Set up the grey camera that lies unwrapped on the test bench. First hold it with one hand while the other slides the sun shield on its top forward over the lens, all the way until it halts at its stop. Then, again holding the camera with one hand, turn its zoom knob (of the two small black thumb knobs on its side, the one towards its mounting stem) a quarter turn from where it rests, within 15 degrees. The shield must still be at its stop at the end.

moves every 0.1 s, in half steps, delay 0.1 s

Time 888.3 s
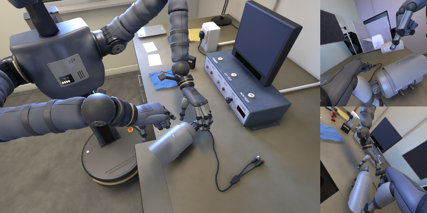C548 R492612327523597498582482554072t515488623i516605624m506543574r490540566l479538560e384573305 L521633345492584446444541572096t515512623i521394624m504393625r487393622l472396602e508544441

R494508509514512489500t500512501i499489501 L482506494483496487500
R492510510516516488500t500513501i500487500 L479508492481496484500
R491512512518518487500i500487500 L477512489478494483500
R491510512518516487500i500487500 L479516485479494485500
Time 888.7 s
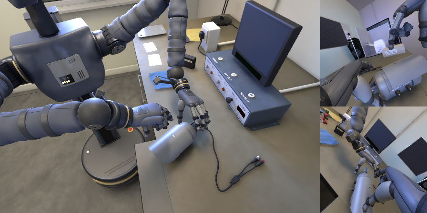C548 R491614329530595505584471545053t515500626i515592625m506543574r490540566l479538560e379575302 L518634344500578437446553565096t515512623i521394624m504393625r487393622l472396602e511548438

R493508511514512489500t500503498i500487500 L487522480487496490500
R495506508510508494500t500508499i500488500 L493522476494500494500
Rt500510500i500488500 L497514483
R498500501t500511500i500490500
